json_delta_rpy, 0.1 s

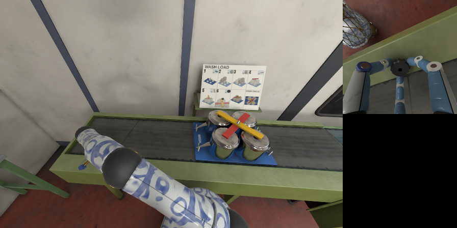R 332 538 30, 1 0 -100, 81 59 0, 36, tips 0 -25 145, 24 13 145, -23 14 145. Base. Camera 23 156 705, 73 4 -68, 6 -100 0

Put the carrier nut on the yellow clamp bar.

{"arm": {"position": {"x": 1.3, "y": -4.8, "z": 8.0}, "rotation": {"roll": 0.0, "pitch": 0.0, "yaw": 1.2}, "grip": 0.15}}
